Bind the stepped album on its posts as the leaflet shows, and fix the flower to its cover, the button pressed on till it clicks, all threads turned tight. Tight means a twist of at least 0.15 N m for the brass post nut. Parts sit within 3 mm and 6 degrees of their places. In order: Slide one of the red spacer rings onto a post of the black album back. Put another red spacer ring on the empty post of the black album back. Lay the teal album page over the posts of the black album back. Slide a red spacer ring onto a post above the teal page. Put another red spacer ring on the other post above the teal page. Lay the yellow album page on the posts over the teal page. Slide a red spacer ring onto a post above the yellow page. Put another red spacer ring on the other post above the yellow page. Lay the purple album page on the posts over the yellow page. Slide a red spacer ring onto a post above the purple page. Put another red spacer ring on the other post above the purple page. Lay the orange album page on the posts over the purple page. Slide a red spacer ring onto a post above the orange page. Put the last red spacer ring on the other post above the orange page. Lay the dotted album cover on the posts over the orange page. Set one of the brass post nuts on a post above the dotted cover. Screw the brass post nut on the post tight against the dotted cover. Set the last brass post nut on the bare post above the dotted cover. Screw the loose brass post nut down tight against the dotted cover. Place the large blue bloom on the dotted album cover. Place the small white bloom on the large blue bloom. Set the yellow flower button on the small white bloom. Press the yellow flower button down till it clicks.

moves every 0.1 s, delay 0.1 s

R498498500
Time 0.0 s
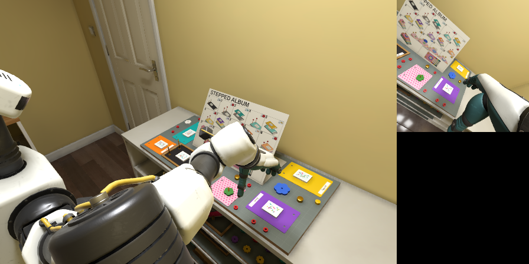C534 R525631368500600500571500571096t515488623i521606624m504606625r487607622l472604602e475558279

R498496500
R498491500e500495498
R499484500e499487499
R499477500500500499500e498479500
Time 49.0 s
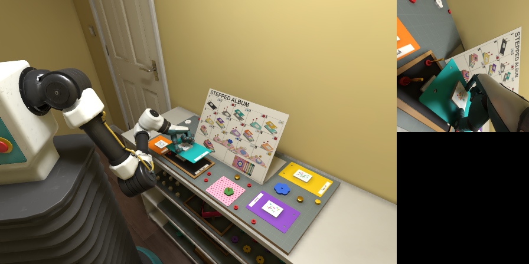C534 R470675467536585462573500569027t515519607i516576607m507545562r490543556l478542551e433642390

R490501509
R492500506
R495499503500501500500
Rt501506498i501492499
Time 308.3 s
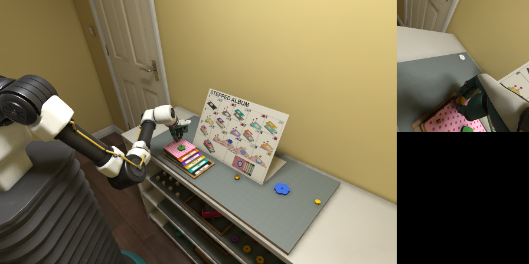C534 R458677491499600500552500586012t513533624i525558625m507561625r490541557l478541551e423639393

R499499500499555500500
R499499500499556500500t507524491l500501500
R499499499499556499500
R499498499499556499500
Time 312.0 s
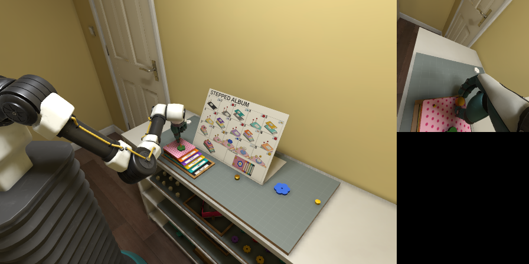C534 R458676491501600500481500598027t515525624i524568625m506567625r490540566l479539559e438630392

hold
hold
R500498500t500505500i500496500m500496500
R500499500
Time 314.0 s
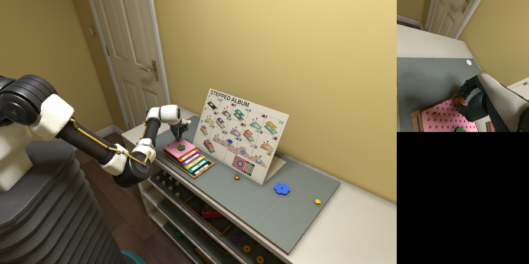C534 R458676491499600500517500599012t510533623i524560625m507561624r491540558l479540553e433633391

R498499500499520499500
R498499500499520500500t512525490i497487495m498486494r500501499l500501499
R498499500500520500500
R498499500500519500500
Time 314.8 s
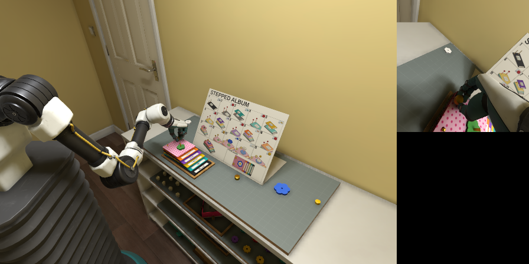C534 R458677491499600500567500574007t510536623i524562625m506554623r490542556l478542551e420640396

R498499501500512499500t510520492i498482493m500495498
hold
Rt505521491i497485495m500495498
hold
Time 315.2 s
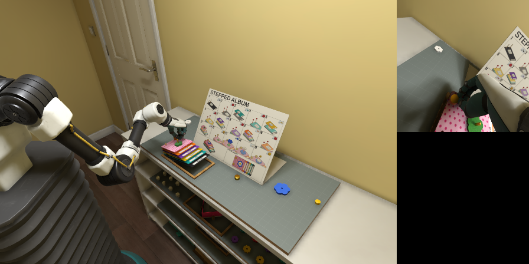C534 R459676491501600501577499563000t517547620i524555624m506550621r490543556l478542551e415641399

Rt501514493i497489496
Rm499495498
Rt501511495i498491497m499497499r500500501l500500501
R497500500t500497500i500500499m500506502r500499502l501499503
Rt499482504i501510501m501516504r500498505l501497507
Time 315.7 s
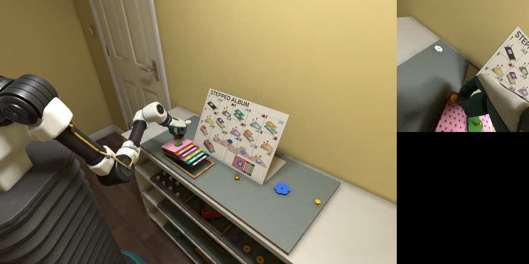C534 R459676491501600501577499563000t516548620i523555624m506549621r490543556l478542551e415641399

R497499500t499477504i501513501m501519504r500497508l500498504
Rt499477504m501517504l500499505
R498499500t502485502m500510502r500499505l500500504
R499498500m500502500l501499502
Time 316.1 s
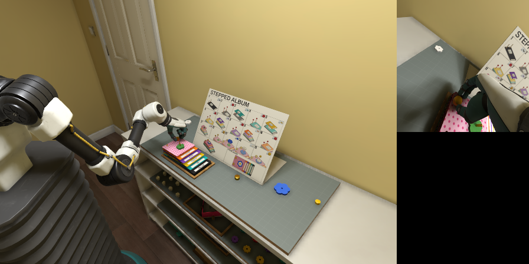C534 R458676491500600500577500563025t514527624i524567625m506567625r490540564l478539557e415641399

R500497499t500500501l500500501
R499497499t500503500
R499497499m500499500
R499497500
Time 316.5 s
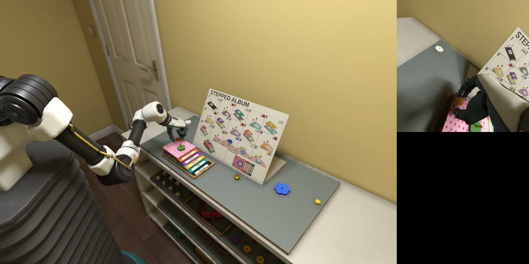C534 R458676491500600500577500564031t515523625i524569625m506569625r490540566l479539559e415641399

hold
hold
hold
R499500499t500503500i500499500m500499500
R498502500500497500500t500509498i500496499m500496499r500500498l501500499
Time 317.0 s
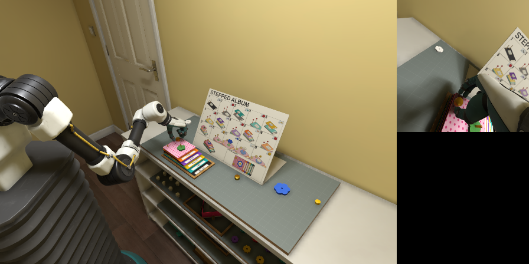C534 R458675491500600500577500564029t515525624i524569625m506569625r490540566l478539559e416641399

R498502500500479501500t500504500i500498500m500499500r499500500l501500500
R499500500500460501500t500498500i500500501r500500501
R501498499500449500500t500496501i500502501r500500501l500500501
R500497499500448500500i500501500
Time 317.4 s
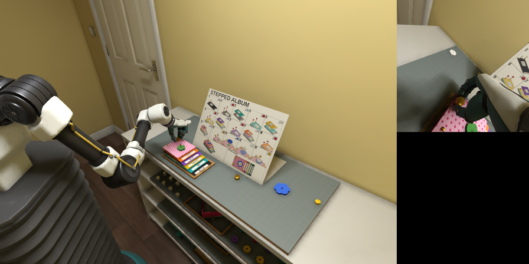C534 R458677491500600499548501587025t515527624i524567626m506567625r490540566l479539559e422639395

R499497499501450500500
R498498500501453500500
R498497501501466501500
hold
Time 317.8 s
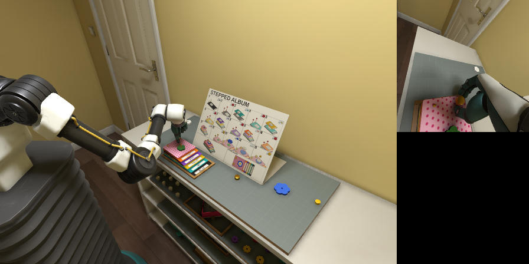C534 R458676491500600500478500598027t515525625i524568625m506567625r490540566l479539560e438629393

hold
hold
R500498499t500504500i500497500m500498500
R500499499500500499500t500506500i500495500m500496500
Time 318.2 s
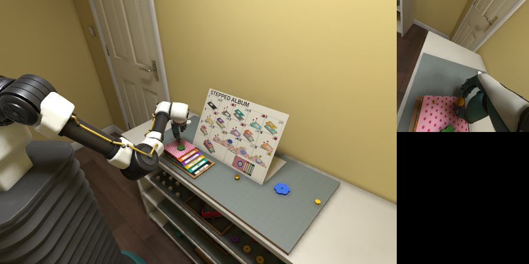C534 R458676491499600500475500597027t515525625i524568625m506567625r490540566l479539560e439629393

R500499499t500506500i500495500m500496500
Rt500505500i500494500m500496500
Rt500501500i500494500m500496501
Ri500499499m500496500
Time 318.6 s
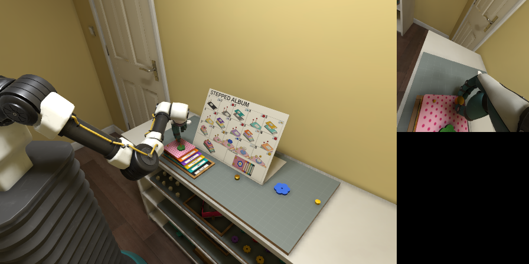C534 R458676491500600500475500597017t515531625i524563626m506563625r490540566l479539560e439629393

Rt500503499i500498499m500499500
Rt501514496i499492498m500496498r500500499l500500499
Rt502523492i498487496m499492495r500500497l500500497
R499498499500501500500l501500497
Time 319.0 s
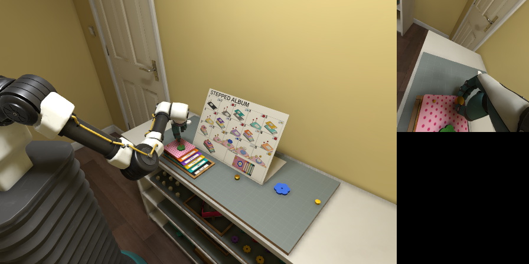C534 R458676491500600500475500597014t515532624i525561626m506560625r490540565l479539559e439629393

R499498500500508500500m499492496r500500497
R498498500500516500500i497488496r500500497l501501498
R498499500500521500500t503520493m500493498l500500498
R498499500500522500500t505523492i497486495m500492497r500500497l500500498
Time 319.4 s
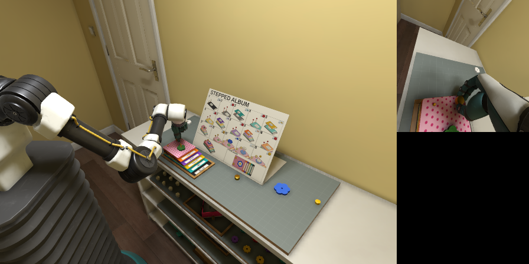C534 R458677491500600499490501599012t513533624i525561626m505560624r490540562l479540556e438630392

R499499500500522500500t507521493i497487496r500500497l500500498
R499499500501521500500t508524491i497486495m500490496l500501498
R499499500501513499500t509526490i496485495m500489495r500501498l500501498
R499499500500505499500t510527489i497485494m500488494r500501498l500501498
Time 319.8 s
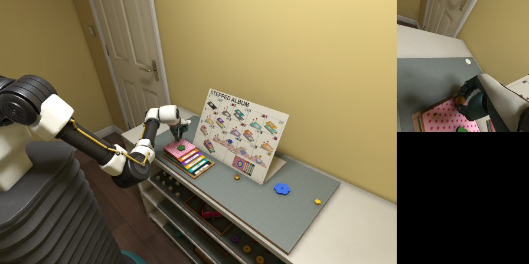C534 R458677491500600500521500598011t511534624i524560626m505560625r490540558l479540553e431635390

hold
Rt511527489r499501499l500501499
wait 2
Ri495485494r500502499
R498499501
Rt511528488
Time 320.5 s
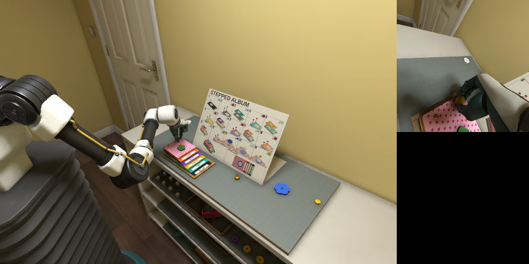C534 R458677491500600500521500598011t512534624i525559625m506560625r490542556l478542551e431635391

hold
hold
R499499501500506500500
R499499500500511500500
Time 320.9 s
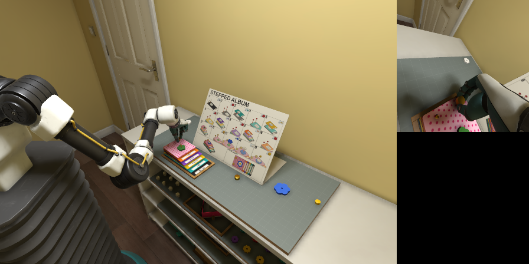C534 R458677491500600500524500597011t512533624i524559625m505560625r490543556l478542551e430635391

R499499500500509500500t513529488
hold
hold
R499499501499501500500
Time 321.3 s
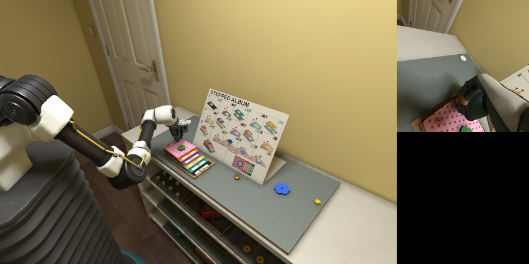C534 R458677491500600500531500595011t512533624i524559625m505560625r490543556l478542551e428636391

R499499501499502500500
R499499500500507500500
R499499500500511500500
hold
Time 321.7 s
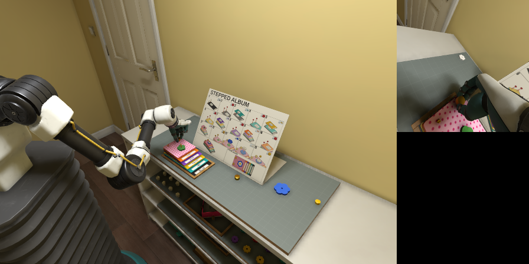C534 R458677491499600500536500593011t513533624i524559625m505560625r490543556l478542551e428637392

R499499501499504499500
hold
R500499500500501500500
hold
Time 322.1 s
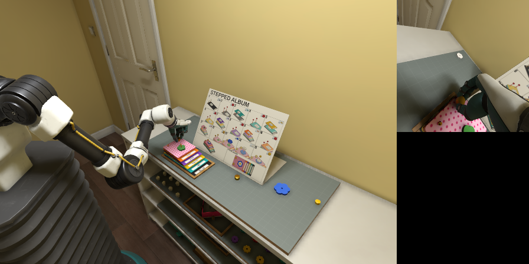C534 R458677491500600500541500591011t514533624i524559625m505560625r490543556l478542551e426638393

hold
R499497500t506515495i498492497m500494497
R499495500t499500500i500499500m500500501
Rt500498500i500502500m500502500
R500495500t499496500i500504500m500504500
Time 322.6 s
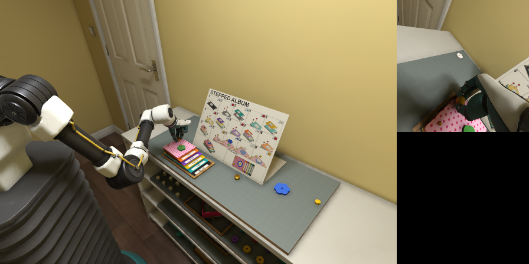C534 R458677491500600500541501591013t515532625i524559625m505561625r490543556l478542551e426637393

R499496500t500493499i500509499m500508499r500499502l500499501
Rt501494499i499509499r500497503l500500503
Rt501497500i500505500m501503500r500498506l500499504
Rm501500501r500499504
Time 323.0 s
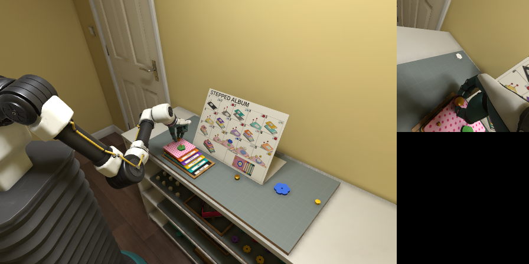C534 R458676491500600500541500591028t514525624i524567625m505568625r490541558l478541552e426637393

Rl501498504
Rt500501500r500500502
Rr500500502l501499503
Rr500500502
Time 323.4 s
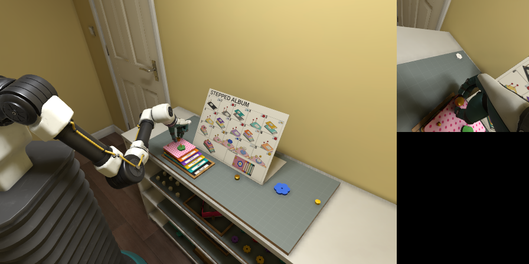C534 R458676491500600500541500591029t515524624i524569625m506568625r490540562l478539557e426637393

Rr500500502l500500502
R499499500t500505500i500496500m500495500r500500502
R499500500r500500502
R499500500t500505500i500495500m500494500
Rt500504500i500495500m500494500
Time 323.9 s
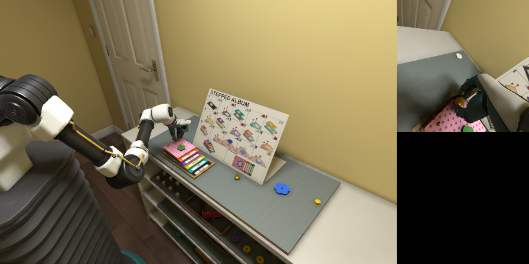C534 R458676491500600500541500591022t515528624i524566625m506564626r490540566l478539560e426637393

Rt500499500i500495500m500494500
Rt500499500i500495500m500500499
Ri500495500
R499499499t500502500i499500500m500497499
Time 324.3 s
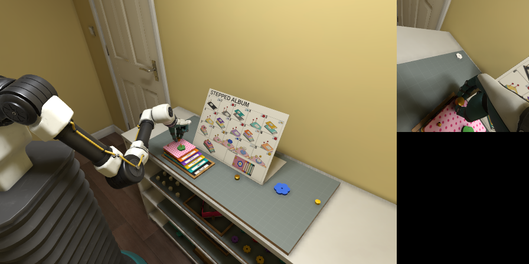C534 R458676492500600500541500591018t515528625i524560625m507561626r490540566l478539560e426637393

Rt501512497i498496498m500492498r500500499l501500499
Rt502519494i498492497m499489496r500500497l501500497
R499499499500505500500t502521493i498490496m499488495
R499499499500513500500m499488495r500500497l501500497
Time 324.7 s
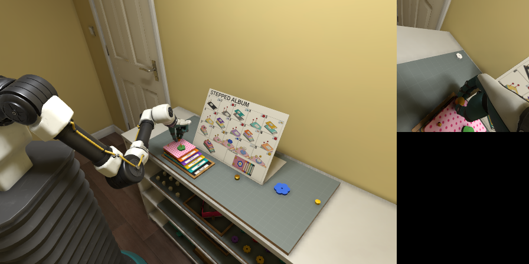C534 R458676491500600500541500591014t515531624i523560625m507560626r490540565l479539559e426637393

R499499500500519500500t502521493i498489496m499487494r500500497l501500497
R499499500500522499500t503523492i498488496m499486494r500500497
R499499500500522499500t505526490m499485493r500500497l500500498
R500499499500522500500t507527489m500484492r500500497l500500498
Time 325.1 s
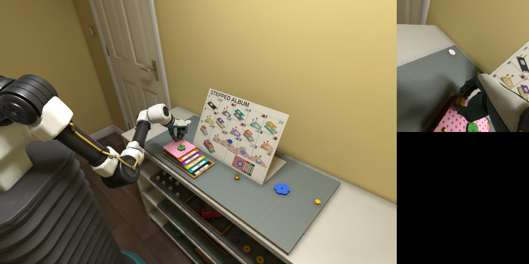C534 R458677492500600500561500579012t512531624i524558625m505560626r490540561l479539555e420640396

R500499499500517500500i498489496l500500498
R500499499500509500500t510526490m500483492r500501498l500501498
hold
hold
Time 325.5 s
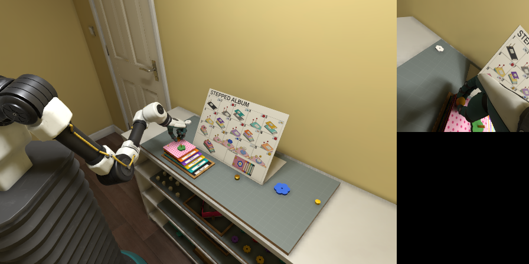C534 R458677492499600500578500563012t510532624i525557625m506560626r491540558l479540553e415641400

Rt510527489r499501499l500501499
R499499499500501499500
R499499499500506499500
R499499499499511500500t510527489m499483491r500502499l500501499
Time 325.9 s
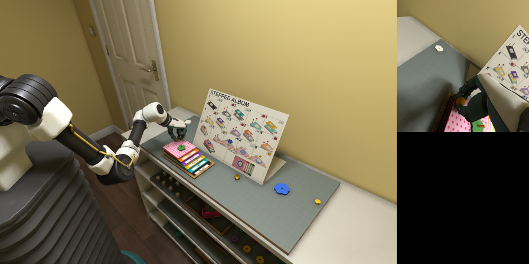C534 R458677492500600500578500562012t512532624i525557625m506560626r490541557l478541551e415641400

R500499499499509500500
R500499499
Rt501525490i497493497
R500498498
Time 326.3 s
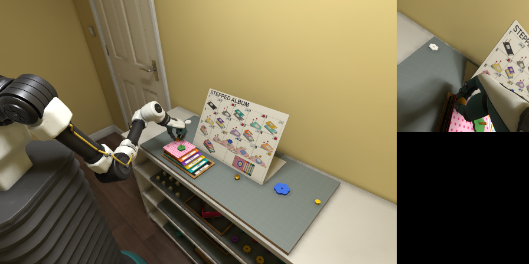C534 R458677492500600500584500554009t519533624i524554624m504559625r490543556l478542551e413641402

Rt499525490
hold
R500497498500500500500t499513496i499496498m501492496
R500495498t501500500i500499500m500499500
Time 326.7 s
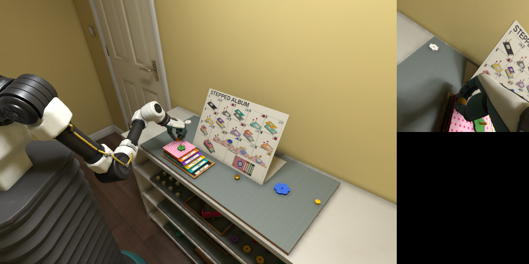C534 R458677492500600500584500554009t519533624i523555624m504559625r490543556l478542551e413641402

R500494498t500498500i500502500m500502500
Rt500496500i500504500m499504500
Rt498494500i500510500m500508500r500499502l500499501
Rt496494500i500510500m502507500r500497503l501497503
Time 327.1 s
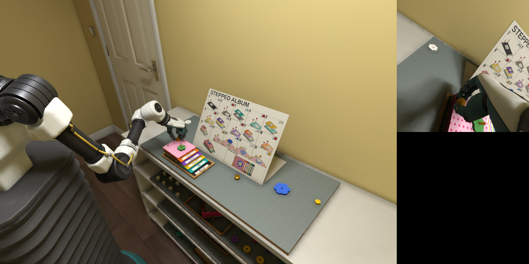C534 R458676491500600500584500554017t520529624i523560625m503562625r490543556l478542551e413641402

Rt496496500i501508500r500498506l500499504
Rt497499500i501503501r500499504l500499503
Rm501500500l501499506
Rr500500502
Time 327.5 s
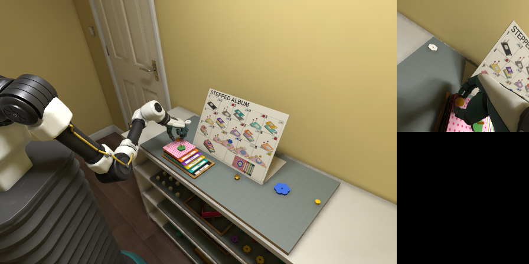C534 R458676491500600500584500554029t516524624i524569625m505568625r490540561l478540554e413641402

Rt500501500r500500502
Rr500500502
Rr500500502
Rt500504500i500494500m500495500r500500503
R500499499r500500502
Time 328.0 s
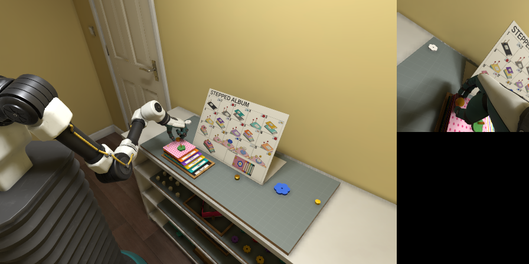C534 R458676491500600500584500554027t515525624i524568626m506568625r490540564l479539559e413641402

R500500498t500504500i500494500m500495500
Rt500501500i500494499m500495500
R499499498t499498500i500494500m500495500
R499499499i500494500m500495500
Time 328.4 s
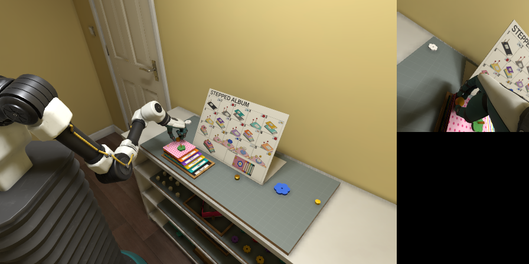C534 R458676491500600500584500554018t516528624i524561626m506562625r490540566l479539559e413641402

Rt500506499i499498499m500498499
Rt501517495i498493496m500494496r500500498l500501498
Rt503527491i497489495m500489494r500500497l500500497
Rt503527490i497487495m499488494r500500497l501500497
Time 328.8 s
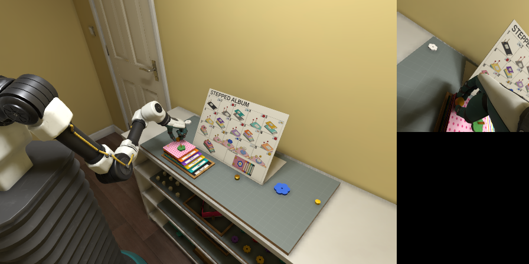C534 R458676491500600500584500554014t515530624i524559625m506560625r490540565l479539558e413641402

R499498499500501500500i497486495m499487494r500500497l501500497
R499498500500509500500r500500497
R500498500500517500500i498485494r500500497l500500498
R499499499500521499500r500500497l500500498
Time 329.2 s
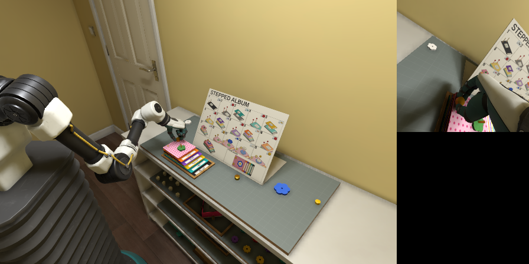C534 R458677491499600500587501550013t515531624i523559625m506560625r490540561l479539555e412641403

R499499499500522499500
R499499499500522500500i497488495r500501497l500501498
R499499499500520500500
R500499499500513500500
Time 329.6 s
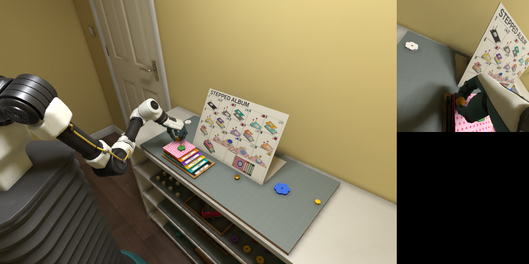C534 R458677491500600500598500517012t511532623i525557625m506560625r490541558l479540552e407640412

Rt508525491m499485493r499501499l500501499
hold
Rt510525491r499501499l500501499
hold
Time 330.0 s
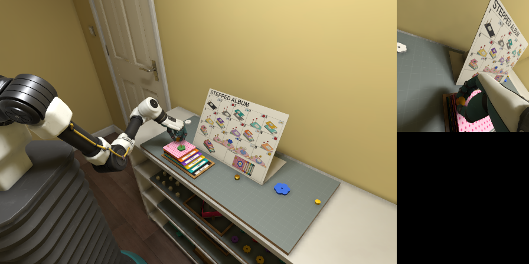C534 R458677491500600500600500510011t511532623i525556624m505559625r490542557l478541551e407639413

R499498499500503500500
R499498499500509500500
R499498499500510500500
hold
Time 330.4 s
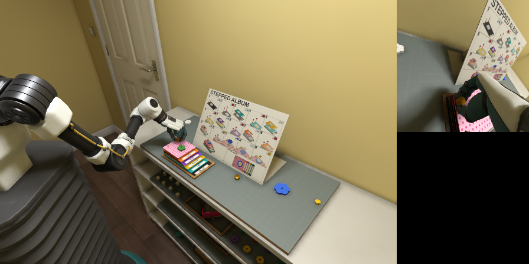C534 R458677491499600500600501504010t512532623i525556624m504559625r490542556l478541551e406639414

Rt510525490i496489495m501487493r500501500
hold
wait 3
R500497498t511525490
hold
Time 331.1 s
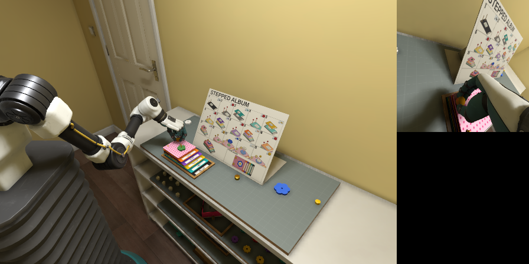C534 R458677491500600500600500500011t512532623i524557624m505559625r490543556l478541551e406638415

hold
hold
R500495498t506513496i498494498m500493497
R499494499t499500500i500499500m500499500
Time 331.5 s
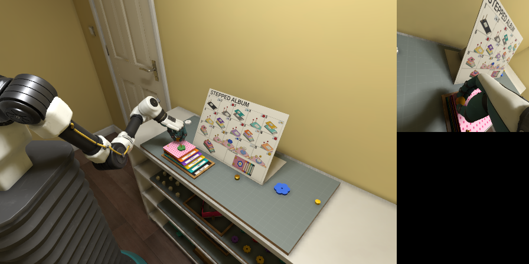C534 R458677491499600500600501500011t513532623i524557625m506559625r490543556l478541551e406638415

R499494499t500498500i500502500m500502500
R499496499t500496500i500504500m500504500
Rt501494500i500509500m500508500r500499502l500499501
Rt502495500i500509500r500499504l501497503
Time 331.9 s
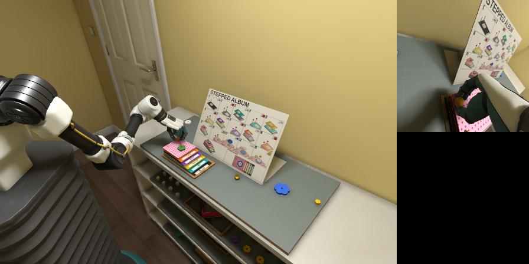C534 R458676491500600500600500500021t512527624i525562625m506564625r490542557l478541551e406638415

Rt502498500i499506500l501498505
Rm501501500r500499506
Rr500499505
Rt501501501r500499505l500500502
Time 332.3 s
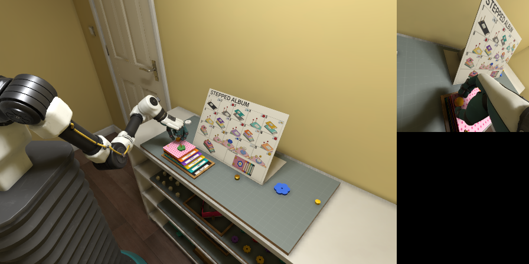C534 R458676491499600500600501499029t514524624i524568625m506568625r490541562l479539556e406638415

Rr500500502
Rr500500502l500500502
Rr500500501
R499494499l501500502
R499488499
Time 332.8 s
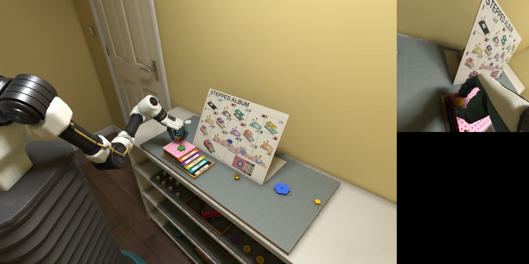C534 R458676491499600500600501500028t515525625i524568625m507568625r490540566l478539558e406638415

R503482496500501500500
R510479491500503500500
R520480482500506499500
R531483472500509500500
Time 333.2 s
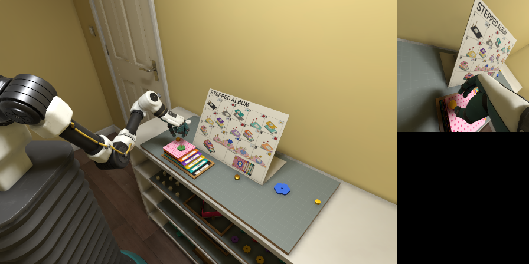C534 R462668487500600500600500495028t515525625i524568625m507568625r490540566l479539559e411638414

R540487465500512500500
R546490461500515500500
R548494458499517500500
R548496458499519500500
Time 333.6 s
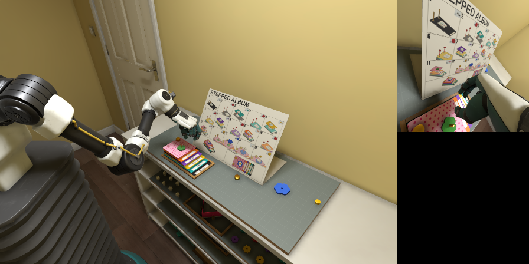C534 R478665473500600500598501478028t515525625i524568625m507568625r490540566l479539559e423635406

R548498459500519500500
R547500459500519499500
R547503459500519499500
R548506459500519500500
